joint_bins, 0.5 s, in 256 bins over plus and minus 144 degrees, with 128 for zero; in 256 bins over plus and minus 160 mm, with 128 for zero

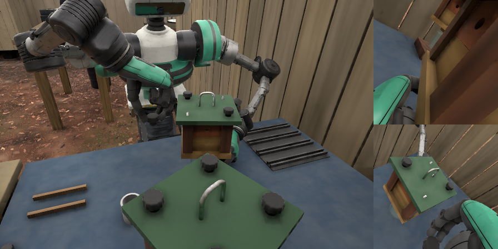R joints 113 31 -82 61 127 -93 -64, 567 -109 283, 1 1 -100, -21 98 1, 19, tips 15 28 124, 24 62 125, 6 62 125, -10 43 56, -22 42 51. L joints 39 66 -59 118 126 -2 10, 474 63 57, 0 -95 -30, -100 0 0, 78, tips 15 2 124, 24 -91 125, 5 -91 126, -10 -43 56, -22 -42 51. Torso joints 197. Base. Camera 994 -168 513, -82 26 -51, 30 95 0

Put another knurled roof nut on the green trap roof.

127 116 130 122 130 116 111 11 128 128 128 128 128 128 128 128 128 128 128 128 128 128 128 128 128 128 128 128 128 128 169 128 128 128 128 128 128 128 128 128 128 128 128 128 128 128 129 128 128 128
